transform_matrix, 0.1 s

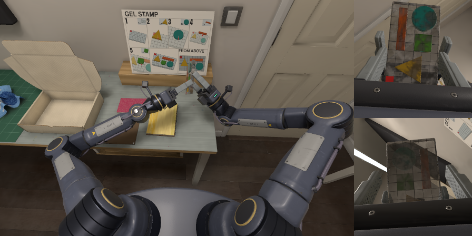R 556 -35 251, 43 72 54, 62 19 -76, 96. L 532 -15 236, 52 -82 24, -63 -18 76, 75. Base. Camera 46 3 681, 58 3 -81, 5 -100 0
right matrix: 0.649 0.625 0.435 0.556 -0.665 0.187 0.723 -0.035 0.370 -0.758 0.537 0.251; gripper: 0.096
left matrix: 0.576 -0.629 0.522 0.532 0.545 -0.180 -0.819 -0.015 0.609 0.756 0.239 0.236; gripper: 0.075
base: 0.000 0.000 0.000

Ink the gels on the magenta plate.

right matrix: 0.646 0.631 0.431 0.556 -0.665 0.187 0.723 -0.035 0.375 -0.753 0.540 0.250; gripper: 0.056
left matrix: 0.575 -0.630 0.522 0.532 0.546 -0.179 -0.819 -0.014 0.609 0.755 0.241 0.236; gripper: 0.065
